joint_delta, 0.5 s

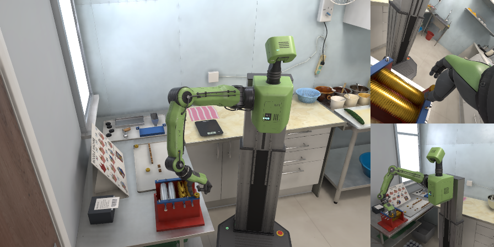R joints -61 135 93 51 34, 392 -327 1000, 0 1 -100, -35 94 1, 50, tips 14 14 124, 24 79 125, 6 79 125, -10 40 66. Torso joints 803. Base. Camera 1461 -191 1973, -86 -15 -49, -15 99 -3

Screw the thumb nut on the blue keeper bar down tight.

R518530579415521490t500500500i500500500m500500500r500501499 B500500500
